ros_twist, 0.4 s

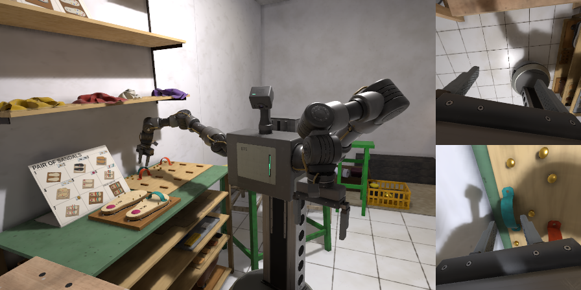R 189 -895 71, 10 -27 -96, -33 90 -29, 47. L 456 439 191, 0 0 -100, 0 -100 0, 110. Base. Camera 1094 710 568, -70 -68 -22, -69 72 -5

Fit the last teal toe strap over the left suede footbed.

right_twist: {linear: {x: 0.006, y: -0.019, z: -0.064}, angular: {x: 0.00, y: 0.00, z: 0.00}}
right_gripper: {position: 0.047}
left_twist: {linear: {x: 0.000, y: 0.000, z: 0.000}, angular: {x: 0.00, y: 0.00, z: 0.00}}
left_gripper: {position: 0.110}
cmd_vel: {linear: {x: 0.000, y: 0.000}, angular: {z: 0.000}}
